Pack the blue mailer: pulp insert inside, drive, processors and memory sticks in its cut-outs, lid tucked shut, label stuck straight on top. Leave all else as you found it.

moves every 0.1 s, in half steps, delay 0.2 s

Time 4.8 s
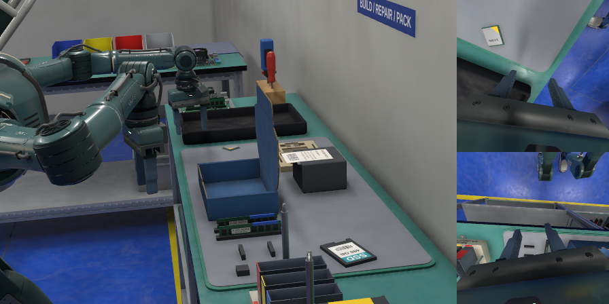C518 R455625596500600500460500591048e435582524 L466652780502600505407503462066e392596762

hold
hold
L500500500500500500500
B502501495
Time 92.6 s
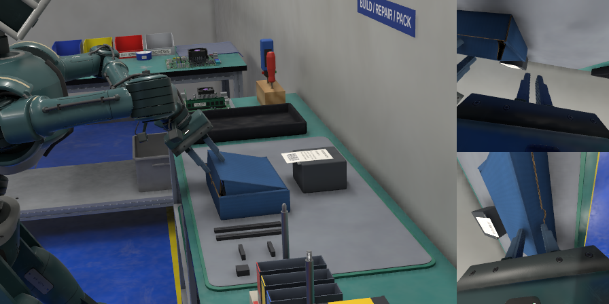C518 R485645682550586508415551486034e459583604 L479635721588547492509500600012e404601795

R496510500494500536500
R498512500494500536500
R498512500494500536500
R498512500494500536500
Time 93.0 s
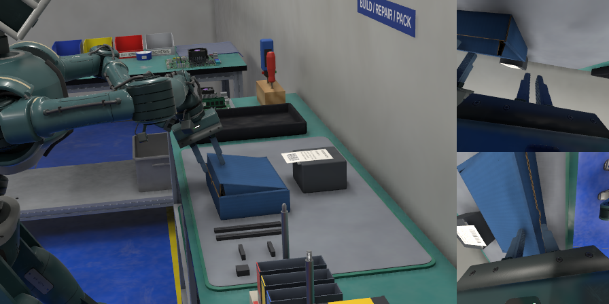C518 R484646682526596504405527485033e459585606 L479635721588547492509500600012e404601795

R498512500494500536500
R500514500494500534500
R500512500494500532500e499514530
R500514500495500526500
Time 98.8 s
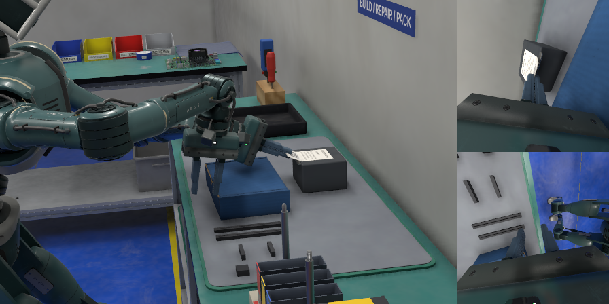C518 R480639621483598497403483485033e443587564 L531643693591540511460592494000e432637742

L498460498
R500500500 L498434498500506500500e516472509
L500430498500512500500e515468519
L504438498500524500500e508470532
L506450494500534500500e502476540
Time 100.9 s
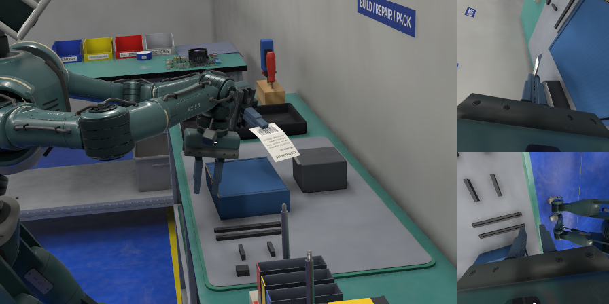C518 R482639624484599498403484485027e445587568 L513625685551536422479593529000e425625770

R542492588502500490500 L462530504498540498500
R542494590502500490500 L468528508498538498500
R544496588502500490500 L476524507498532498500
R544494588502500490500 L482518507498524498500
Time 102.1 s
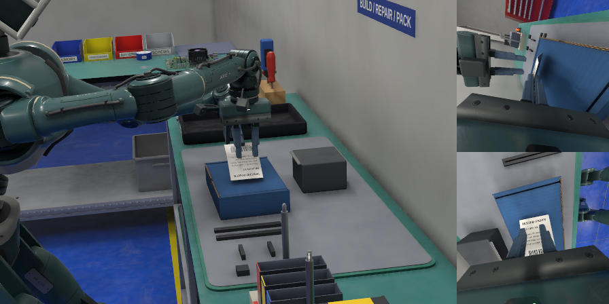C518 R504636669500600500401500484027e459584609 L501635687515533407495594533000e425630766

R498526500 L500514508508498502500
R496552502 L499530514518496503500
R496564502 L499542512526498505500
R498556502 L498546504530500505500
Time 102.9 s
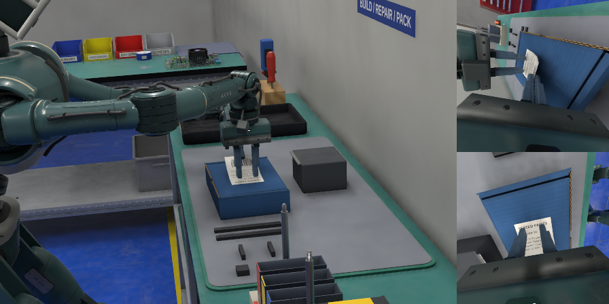C518 R503649669500600500401500484027e460592608 L501645689514555417491584554000e427626766

hold
R500510500
hold
hold
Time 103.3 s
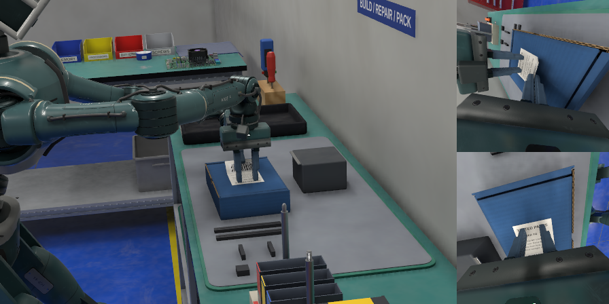C518 R503651669500600500401500484027e460592608 L501647689514557419491582557000e427626766

L500498502500500502512
R500508500
L502494502
L500492502
hold
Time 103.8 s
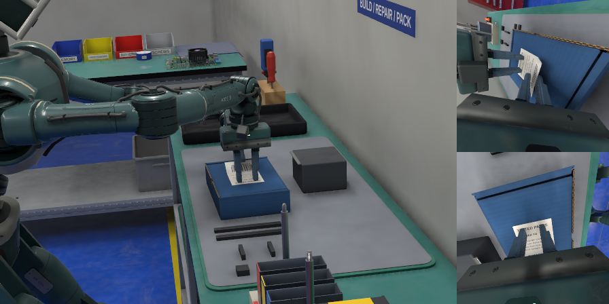C518 R503651669500600500401500484027e460592608 L501646688514558419490582557012e427626766

L500500504
L499500520
L496500538e485494525
L493498552
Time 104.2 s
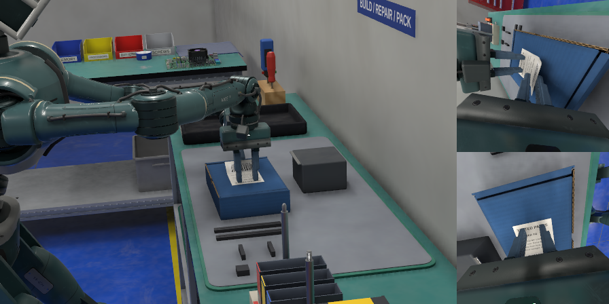C518 R503651669500600500401500484027e460592608 L501645690514558420490582557012e427625767

R500506502 L491494563
R500496504 L488482579
R498484510e501482512 L484472591
R494482536e502484534 L485458595
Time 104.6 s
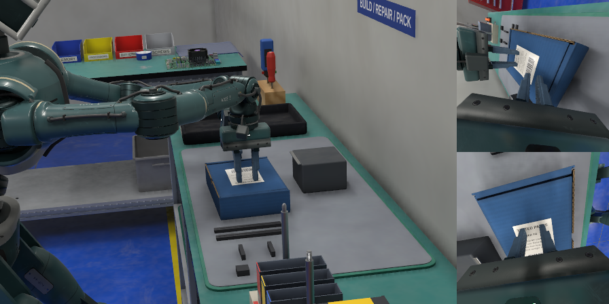C518 R503651669500600500401500485027e460592608 L499644704514558420490582557012e422624774

R489488559 L484448587
R490506549 L489452569
R497518520 L492466548
R500520502 L497482524
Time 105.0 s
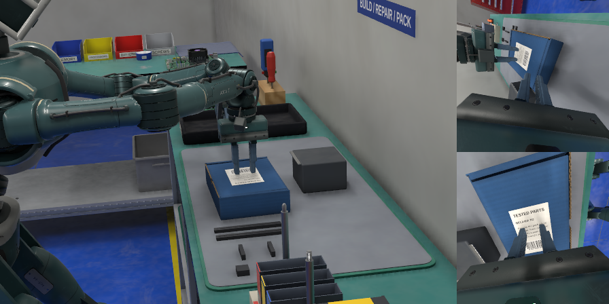C518 R502649679500600500401500484027e460591616 L496634722514558420490582557012e416619782

R500514500 L498492508
hold
hold
R500494502
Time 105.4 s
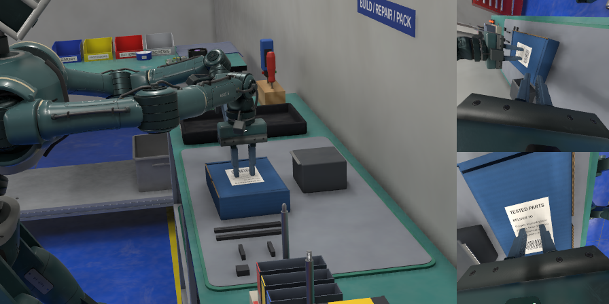C518 R502651679500600500401500485027e460592616 L495631725514558420490582557012e416617783

R498484510
R494482536
R489490559
R492506548
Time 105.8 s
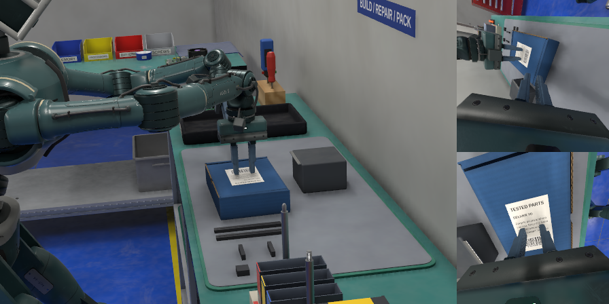C518 R501649682500600500401500485027e460591619 L495632725514558420490582557012e416618783

R497518520
R500520502
R500514500
hold
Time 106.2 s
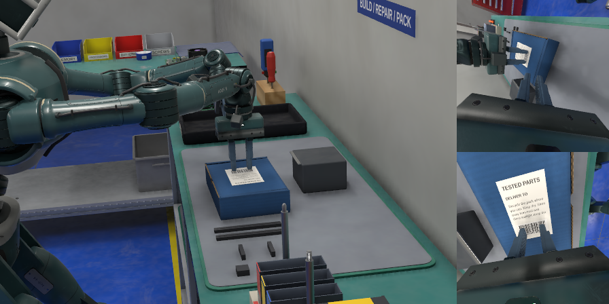C518 R500651688500600500401500484027e459593625 L495632725514558420490582557012e416618783

R500506500 L502502500
R500498500
R500486500
R502466498e500478500
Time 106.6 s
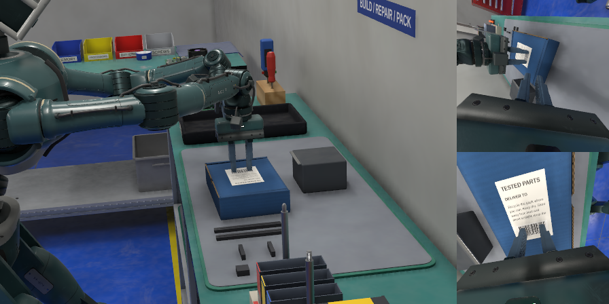C518 R500651688500600500401500484027e459593625 L495632725514558420490582557012e416618783

R502456496e498470494
R502468496
hold
hold
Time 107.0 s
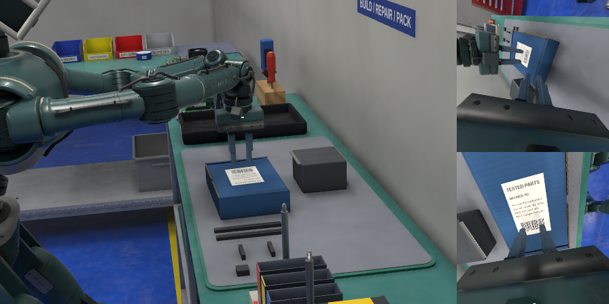C518 R500644688500600500401500484027e459589625 L495632725514558420490582557012e416618783

hold
R497492476500500500540 L482488507500500500540
R494482450500500500540 L465474514500500500540
R492470424500500500537 L451464520500500500540
R490466414 L447460521498500500540e456480536
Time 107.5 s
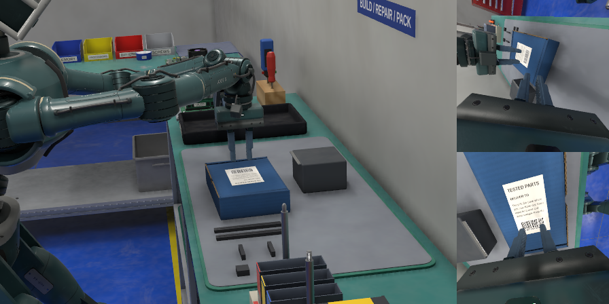C518 R500643685500600500401500484038e459588619 L493630726514558420490582557022e413617786

R492466408 L455466520498500500534
R490466408 L467476514500500500500
R492464408e482478415 L482488507
R492466410
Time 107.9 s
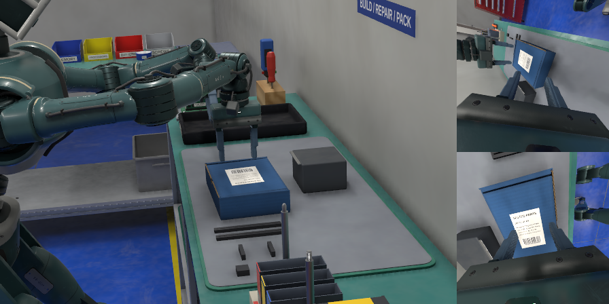C518 R498636667500600500401500484070e458584600 L483623730514557419490582556058e405614792

R490466412
R490468416
R493474432
R496482452
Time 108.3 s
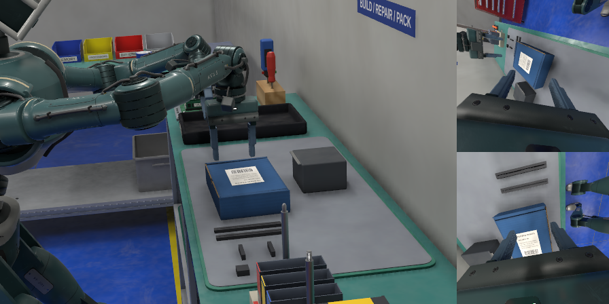C518 R496628648500600500401500484070e453581584 L482622730514557419490582557070e405613792

R499490476
hold
R500500500
hold
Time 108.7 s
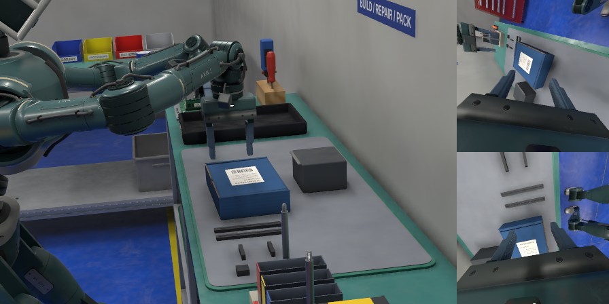C518 R495625639500600500401500484070e451581579 L482622730514557419490582557070e405613792

hold
hold
hold
hold
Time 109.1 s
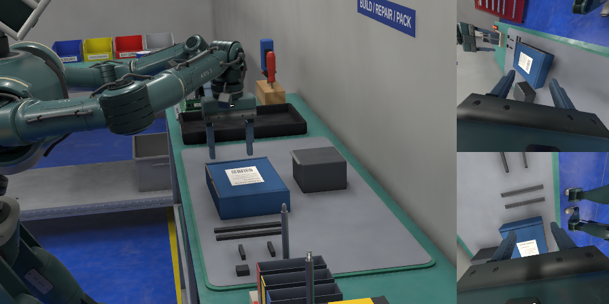C518 R495625639500600500401500484070e451581579 L482622730514558419490582557070e405613792

hold
hold
hold
hold
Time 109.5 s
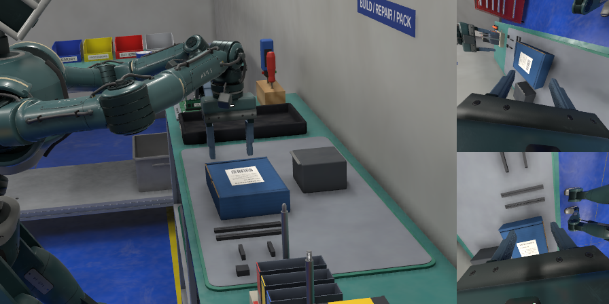C518 R495625639500600500401500484070e451581579 L482622730514558419490582557070e405613792

done
